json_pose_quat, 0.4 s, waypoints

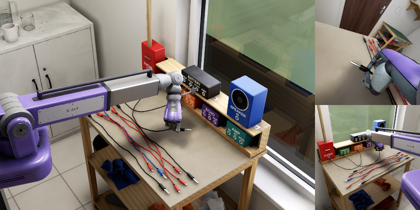R 690 76 890, 7 -9 -99, -39 -92 6, 0, tips 17 37 104, 19 58 103, 7 33 70, -8 29 64, -17 31 57. Base. Camera 227 -1182 2053, 22 76 -61, 96 -28 0
{"arm": {"position": [0.690, 0.076, 0.890], "rotation": [0.037, 0.979, -0.195, 0.043], "gripper": 0.000, "thumb": [0.017, 0.037, 0.104], "index": [0.019, 0.058, 0.103], "middle": [0.007, 0.033, 0.070], "ring": [-0.008, 0.029, 0.064], "little": [-0.017, 0.031, 0.057]}, "base": [0.000, 0.000, 0.000]}

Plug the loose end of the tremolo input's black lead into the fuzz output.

{"arm": {"position": [0.696, 0.157, 0.894], "rotation": [0.042, 0.998, 0.029, 0.046], "thumb": [0.021, 0.060, 0.086], "index": [0.025, 0.037, 0.086], "middle": [0.007, 0.032, 0.070], "little": [-0.016, 0.031, 0.057]}}
